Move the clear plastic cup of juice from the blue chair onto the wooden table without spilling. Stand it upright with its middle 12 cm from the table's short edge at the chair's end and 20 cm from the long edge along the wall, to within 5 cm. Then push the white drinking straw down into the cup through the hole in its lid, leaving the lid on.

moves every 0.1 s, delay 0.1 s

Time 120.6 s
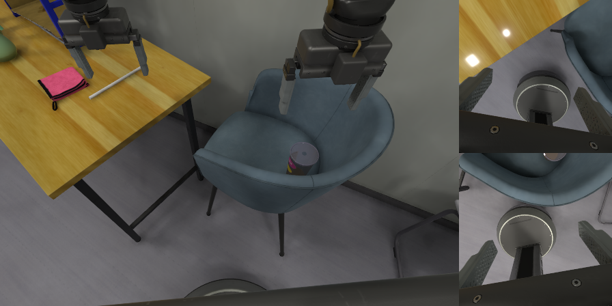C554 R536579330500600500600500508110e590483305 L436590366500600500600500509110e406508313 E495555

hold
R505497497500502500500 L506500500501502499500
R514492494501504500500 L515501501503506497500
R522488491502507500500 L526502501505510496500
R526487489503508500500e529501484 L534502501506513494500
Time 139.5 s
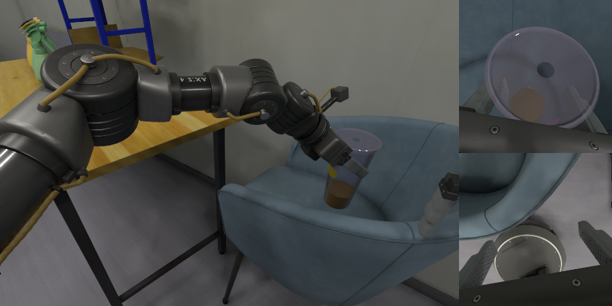C533 R578569301504600508592500461110e626491257 L565580364577563512515500401078e456530329 E505534

L462457518500493500500
L461457518500493500500e470472492
L461458518500492500500
L461459518500492500500
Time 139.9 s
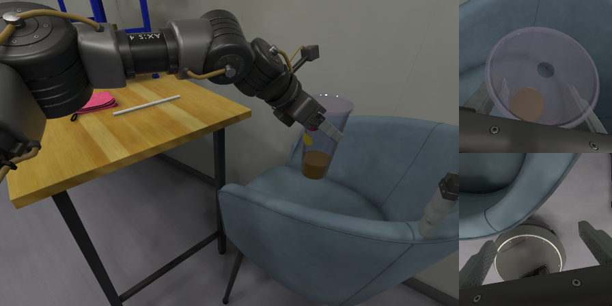C533 R578569301504600508592500461110e626491257 L550563372575563519525500403078e443519327 E505534

L460460519500492500500
L457462520500493500500
L455467522500492500500
L452471524500492500500e474485490
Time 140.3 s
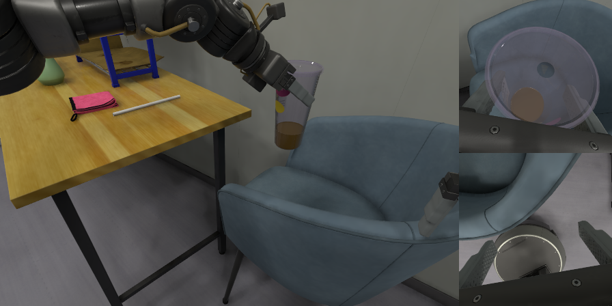C533 R578569301504600508592500461110e626491257 L533547380573563527535500406078e432511323 E505534

L450477526500492500500e474488490
L449481527500492500500e475493492
L448488527500491500500e476497494
L448493528500491500500e477499495
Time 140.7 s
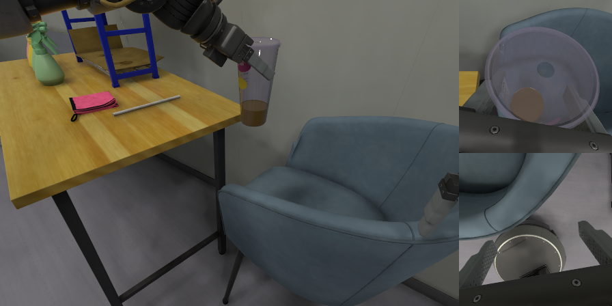C533 R578569301504600508592500461110e626491257 L513538390569563535545500411078e422506320 E505534

L448498529500492500500e479502497
L447500529500492500500e480505498
L447502529500492500500e482506498
L447503529501492500500e485506499
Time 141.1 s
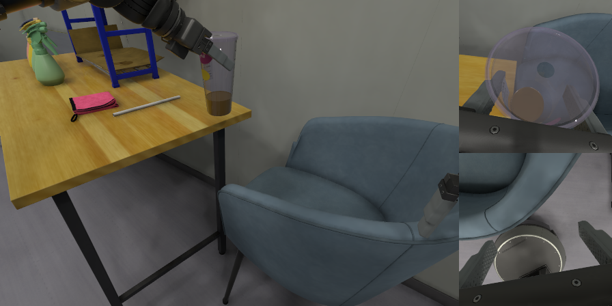C533 R578569301504600508592500461110e626491257 L492538402565563543555500417078e413507318 E505534

L447503529500492500500e488506500
L447503529500492500500e491506501
L452502527500493500500e495506502
L458504523500494500500e497507503
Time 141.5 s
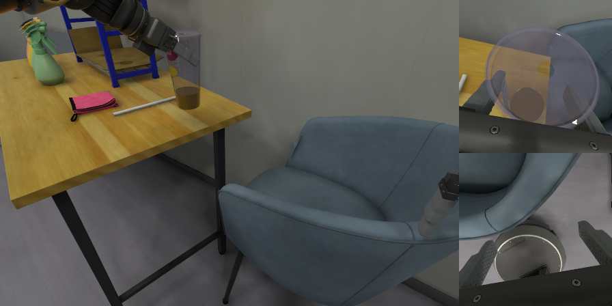C533 R578569301504600508592500461110e626491257 L471539413560563549564500423078e408509318 E505534

L471508516501495500500e496507504
L484512509e493508502
L494509503
hold
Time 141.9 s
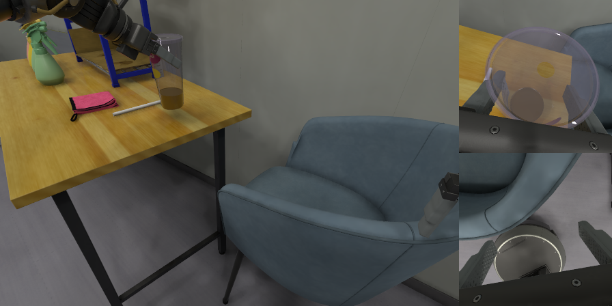C533 R578569301504600508592500461110e626491257 L460543419557563553568500427078e406512319 E505534

hold
L500499500
hold
hold
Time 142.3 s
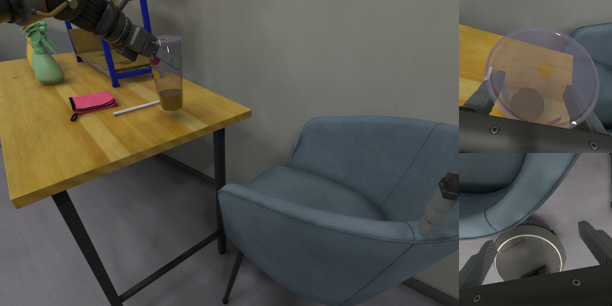C533 R578569301504600508592500461110e626491257 L460543420557563553568500427078e406513319 E505534

L500501499
L500503499
L500505500
L500506500
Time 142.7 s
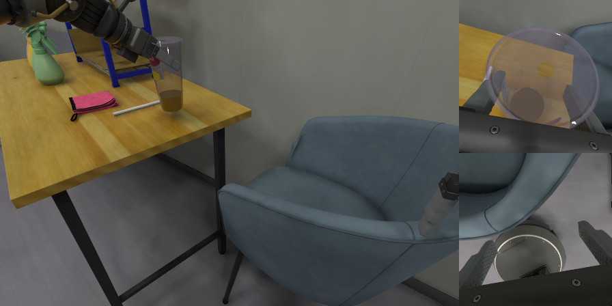C533 R578569301504600508592500461110e626491257 L460544419557563553568500427078e405513319 E505534

L500506500
L500505499
L500505499
L500505499
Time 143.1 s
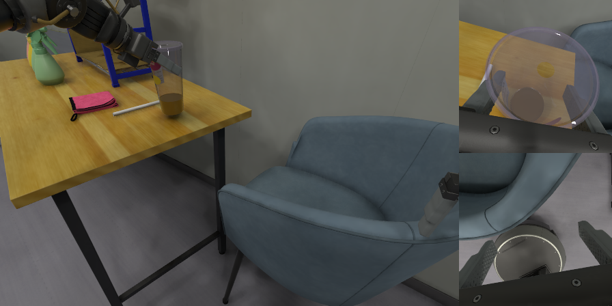C533 R578569301504600508592500461110e626491257 L460547419557563553568500427078e404515320 E505534

L500505500
L500505500
L500505500
L500506500
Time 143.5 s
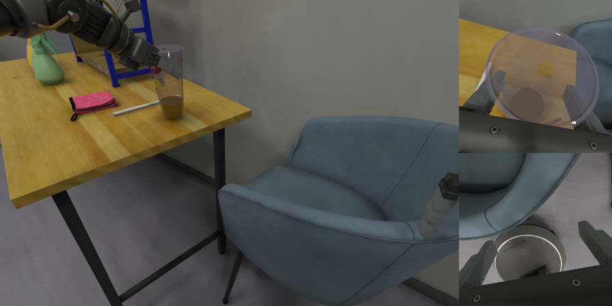C533 R578569301504600508592500461110e626491257 L460549419557563553568500427078e403516320 E505534

L500506500
L499506499
L500499500
hold
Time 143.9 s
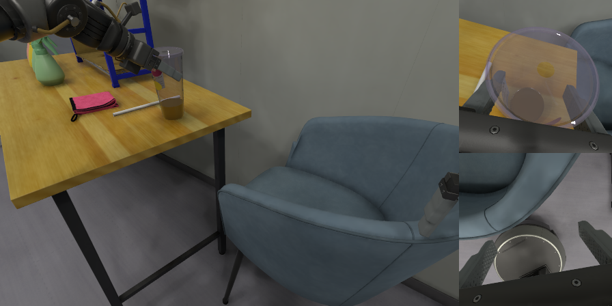C533 R578569301504600508592500461110e625491257 L460550420557562554568501427078e402517320 E505534

hold
hold
hold
L499500500
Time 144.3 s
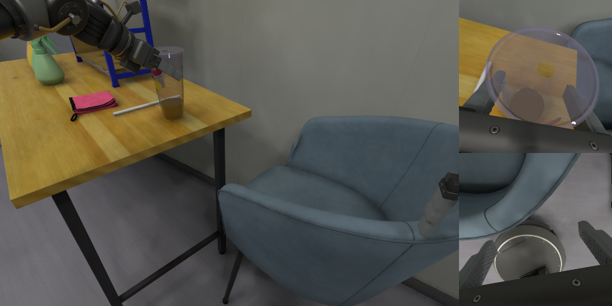C533 R578569301504600508592500461110e626491257 L460550420557563553568500427078e403516320 E505534

L499500499500500500531
hold
hold
hold
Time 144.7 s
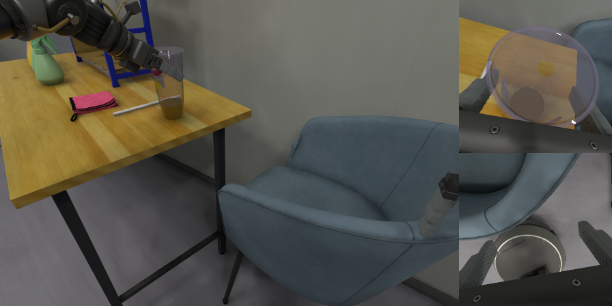C533 R578569301504600508592500461110e626491257 L460550419557563553568500427102e403516320 E505534

hold
hold
hold
hold
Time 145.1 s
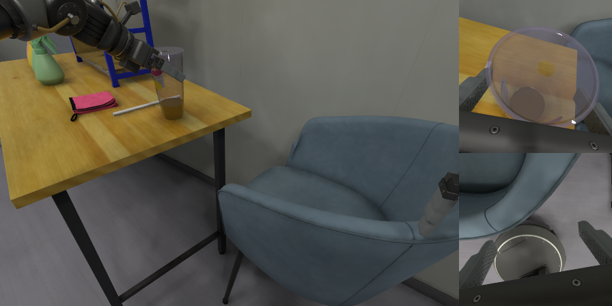C533 R578569301504600508592500461110e626491257 L460550419557563553568500427109e403516320 E505534

L491499491
L479498481
L466498472
L460501470498500501500
